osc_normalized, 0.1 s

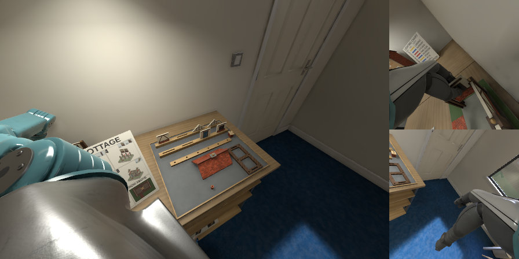R 429 -200 308, 0 0 -100, 100 0 0, 96, tips 15 -12 123, 21 106 124, 4 106 125. L -110 820 122, -9 4 -100, 96 -26 -9, 1, tips 16 -37 124, 22 -53 126, 5 -55 125. Base. Head 43 41. Camera 109 57 615, 55 51 -66, 68 -73 0

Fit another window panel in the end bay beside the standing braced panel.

[0.000, 0.000, 0.000, 0.000, 0.000, 0.000, -1.00, 0.000, 0.000, 0.000, 0.000, 0.000, 0.000, 0.000, 0.000, 0.000, 0.002, -0.003, -0.055, 0.000, 0.000, 0.000, 1.00, 0.000, 0.000, 0.000, 0.000, 0.000, 0.000, 0.000, 0.000, 0.000, 0.000, 0.000, 0.000, 0.000, 0.000]
